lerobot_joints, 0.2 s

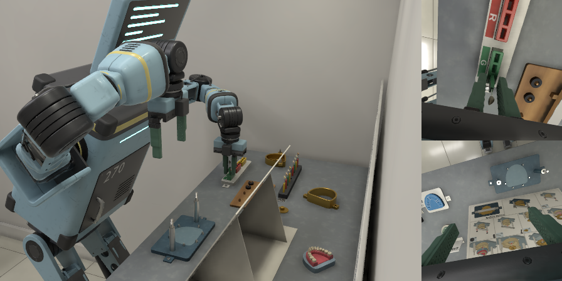R joints 152 37 -85 116 -51 100 -96, 340 -135 334, 0 0 -100, 0 100 0, 110. L joints 86 90 -71 140 -98 84 141, 307 371 48, 0 1 -100, 100 1 0, 18. Torso joints 423. Base. Camera 795 -964 693, -36 86 -35, 92 39 0
{"right_j1.pos": 152.2, "right_j2.pos": 37.4, "right_j3.pos": -85.3, "right_j4.pos": 115.9, "right_j5.pos": -50.9, "right_j6.pos": 100.0, "right_j7.pos": -96.4, "right_grip.pos": 100, "left_j1.pos": 86.4, "left_j2.pos": 90.0, "left_j3.pos": -70.7, "left_j4.pos": 139.9, "left_j5.pos": -97.5, "left_j6.pos": 84.3, "left_j7.pos": 141.0, "left_grip.pos": 16, "t1.pos": 422.9, "forward.pos": 0.0, "left.pos": 0.0, "turn_left.pos": 0.0}

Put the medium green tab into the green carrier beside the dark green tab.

{"right_j1.pos": 152.2, "right_j2.pos": 37.3, "right_j3.pos": -85.3, "right_j4.pos": 115.9, "right_j5.pos": -50.9, "right_j6.pos": 100.0, "right_j7.pos": -96.4, "right_grip.pos": 100, "left_j1.pos": 87.0, "left_j2.pos": 90.1, "left_j3.pos": -70.0, "left_j4.pos": 140.0, "left_j5.pos": -96.5, "left_j6.pos": 85.1, "left_j7.pos": 140.9, "left_grip.pos": 20, "t1.pos": 423.0, "forward.pos": 0.0, "left.pos": 0.0, "turn_left.pos": 0.0}
